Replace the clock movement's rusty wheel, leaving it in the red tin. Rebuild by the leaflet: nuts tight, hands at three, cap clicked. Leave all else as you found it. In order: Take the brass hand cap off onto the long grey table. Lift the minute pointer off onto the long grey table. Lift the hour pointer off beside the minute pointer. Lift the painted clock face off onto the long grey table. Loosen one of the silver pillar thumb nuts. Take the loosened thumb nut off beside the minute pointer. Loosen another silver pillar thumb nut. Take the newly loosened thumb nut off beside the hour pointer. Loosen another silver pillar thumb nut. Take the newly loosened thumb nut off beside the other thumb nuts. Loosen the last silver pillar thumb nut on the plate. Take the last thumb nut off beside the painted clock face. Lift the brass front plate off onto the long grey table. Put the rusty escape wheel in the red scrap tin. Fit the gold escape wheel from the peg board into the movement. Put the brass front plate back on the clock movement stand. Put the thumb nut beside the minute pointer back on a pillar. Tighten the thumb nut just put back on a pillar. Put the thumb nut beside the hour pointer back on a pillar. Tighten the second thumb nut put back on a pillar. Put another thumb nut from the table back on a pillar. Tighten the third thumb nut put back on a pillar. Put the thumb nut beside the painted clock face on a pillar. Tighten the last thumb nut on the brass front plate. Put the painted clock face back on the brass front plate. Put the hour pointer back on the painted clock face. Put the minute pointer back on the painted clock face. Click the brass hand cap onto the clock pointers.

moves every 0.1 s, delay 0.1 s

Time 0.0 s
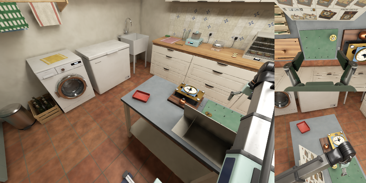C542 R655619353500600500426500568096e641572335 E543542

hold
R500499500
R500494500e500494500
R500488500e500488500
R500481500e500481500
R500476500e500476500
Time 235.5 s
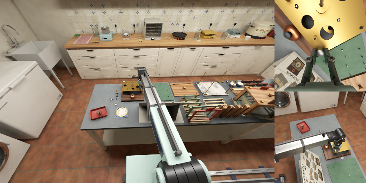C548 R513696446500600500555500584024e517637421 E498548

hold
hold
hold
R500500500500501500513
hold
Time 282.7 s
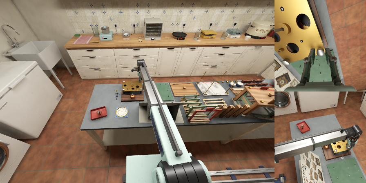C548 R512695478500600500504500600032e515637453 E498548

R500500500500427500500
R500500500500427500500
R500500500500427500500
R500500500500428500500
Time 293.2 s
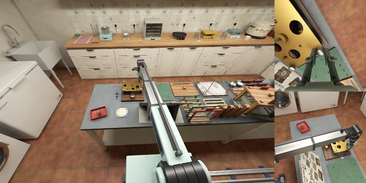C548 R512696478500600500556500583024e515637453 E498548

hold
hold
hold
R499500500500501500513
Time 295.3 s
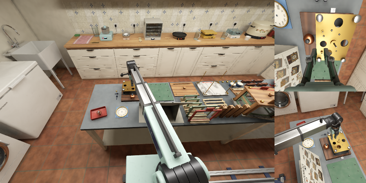C548 R486679440501600500479500598022e493622416 E498548

R458500438500467501500
R458500438499467500500
R458500438499467500500
R458501438499467500500
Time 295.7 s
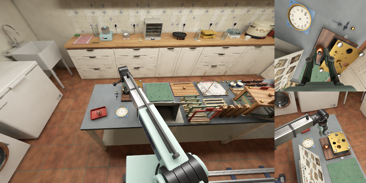C548 R473679421500600500446500584022e484622400 E498548

R458505438500466500500
R459511440500464500500
R463525446499461501500
R469540455499458501500
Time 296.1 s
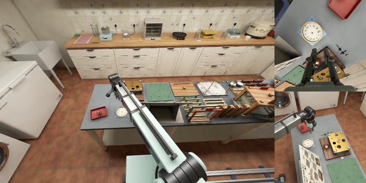C548 R456683396501600501412500548022e469625375 E498548

R479553469499460500500
R488559481500464500500
R495552491500472500500
R498539497500480501500
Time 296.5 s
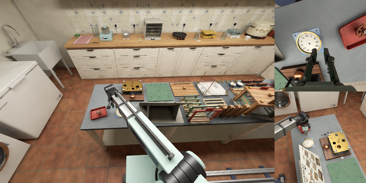C548 R450702388501600500400501505022e465642368 E498548

R500522499
R500510500499496500500
hold
R500500500500500500500
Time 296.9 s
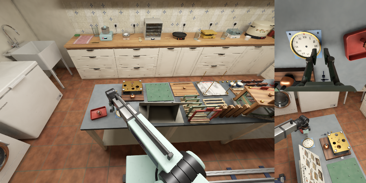C548 R450708388500600500400500496022e464647368 E498548

hold
hold
hold
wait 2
R499509501
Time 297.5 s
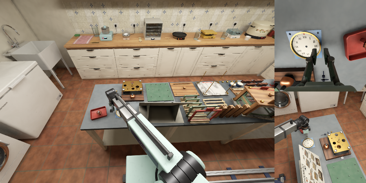C548 R450708388500600500400500496022e465647368 E498548

R499517501
R499523501
R500523500
R500517500
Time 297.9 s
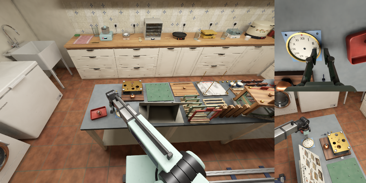C548 R450714388500600500400500496022e464651368 E498548

R500510500
R500504500
hold
R500500500500500500478
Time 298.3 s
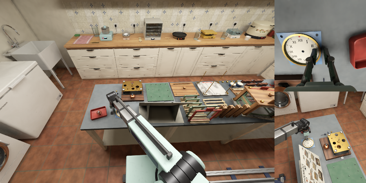C548 R450717388500600500400500496022e464655368 E498548

hold
hold
hold
hold
hold
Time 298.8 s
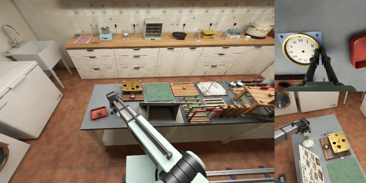C548 R450717388500600500400500496005e464655368 E498548

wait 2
R500491500
R500481500
R500469500
R500459500
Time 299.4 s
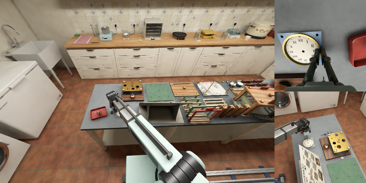C548 R450715388500600500400500496005e464652368 E498548

R500448500
R501439501
R502437506
R505440514
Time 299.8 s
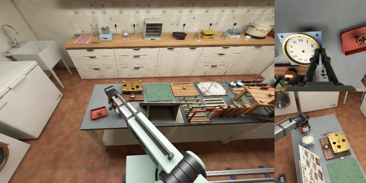C548 R450694388500600500400500496005e465633368 E498548

R510453529
R515467543
R518482555
R520492561
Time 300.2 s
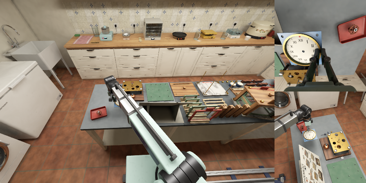C548 R453679397500600500400500496005e467623376 E498548

R521498564
R522499566
R523500566
R523500566
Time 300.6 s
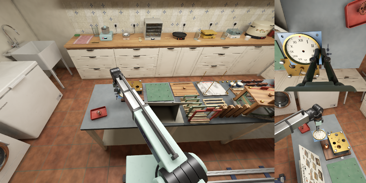C548 R461677422500600500400500496005e474621403 E498548

R522500565
R522500564
R521501561
R520504556
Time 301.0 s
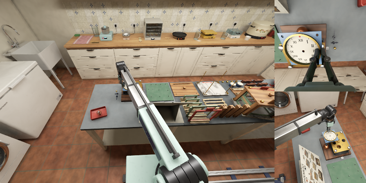C548 R469678445500600500400500496005e480621425 E498548

R514509543
R509513528
R505510514
R503505505
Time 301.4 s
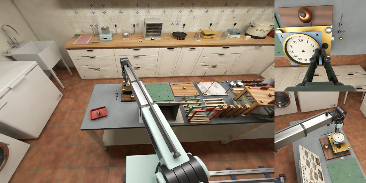C548 R474681459500600500400500496005e482624436 E498548

hold
hold
hold
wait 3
R500503500
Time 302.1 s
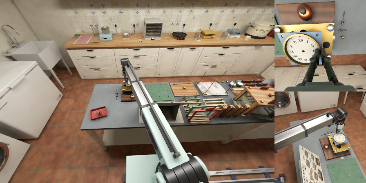C548 R475682460500600500400500496005e483625436 E498548

R500507500500501499500
R500510500
R499510500
R500507500500500500500
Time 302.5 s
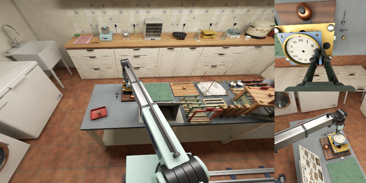C548 R475684460500600500400500496005e483627436 E498548

R500503500
hold
hold
R500506500
R500512500
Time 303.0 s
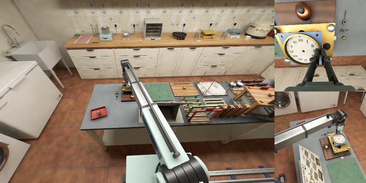C548 R474686460500600500400500496005e483628437 E498548

R500514500
R500511500
R500509500
R500508500
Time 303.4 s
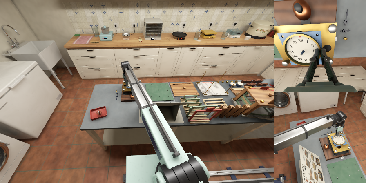C548 R475690460500600500400500496005e483633437 E498548

R500506500
hold
hold
hold
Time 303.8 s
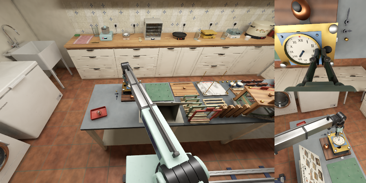C548 R474692460500600500400500496005e482634437 E498548

R500501500500500500516
hold
hold
hold
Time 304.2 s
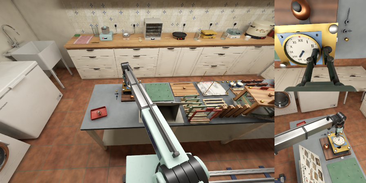C548 R474693460500600500400500496022e482634437 E498548

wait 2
R500491500
R498483499500500500508
R489482495
R477488491
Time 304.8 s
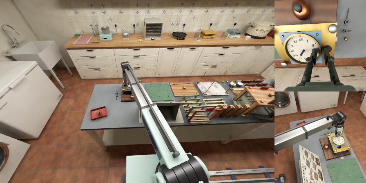C548 R474689460500600500400500496022e481630436 E498548

R461495485
R448500480
R443510478
R446522479
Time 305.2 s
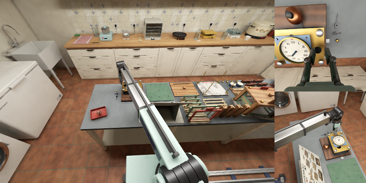C548 R460687455500600500400500496030e467630431 E498548

R458539484500499501500
R471549489
R485547494
R493537497
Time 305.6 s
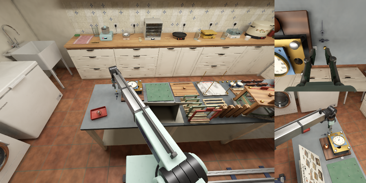C548 R447699450500600500400500496030e458640427 E498548

R498521499
R499510499500500500500
hold
R500500500
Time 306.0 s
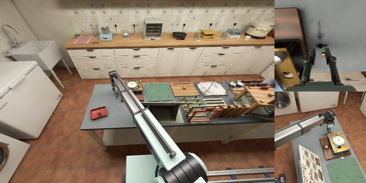C548 R445709449500600500400500496030e456648427 E498548

hold
hold
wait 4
R500509500
R500518500
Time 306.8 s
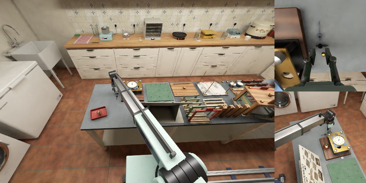C548 R445709449500600500400500496030e456649427 E498548

R500524500
R500523500
R500517500
R500510500
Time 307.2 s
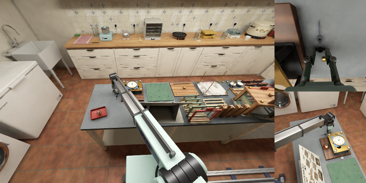C548 R445716449500600500400500496030e456654427 E498548

hold
hold
R500500500500500500470
hold
hold
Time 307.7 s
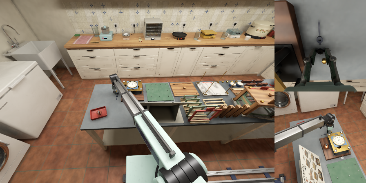C548 R445718449500600500400500496030e456657427 E498548

hold
hold
hold
hold
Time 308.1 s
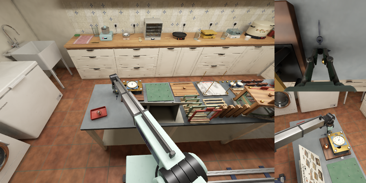C548 R445718449500600500400500496017e456657427 E498548

hold
R500490500
R500479500
R500463500
R501452500
R503443501
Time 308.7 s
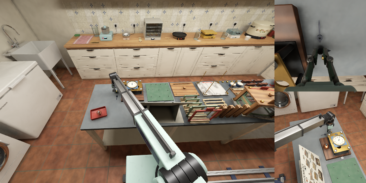C548 R445709449500600500400500496017e456647427 E498548

R508438502
R519440505
R531447508
R545461512
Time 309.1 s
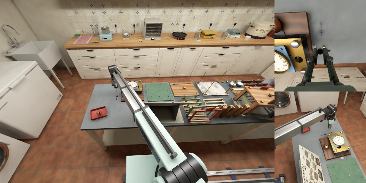C548 R447690450500600500400500496017e459632427 E498548

R555474515
R560487517
R562496517
R560502517
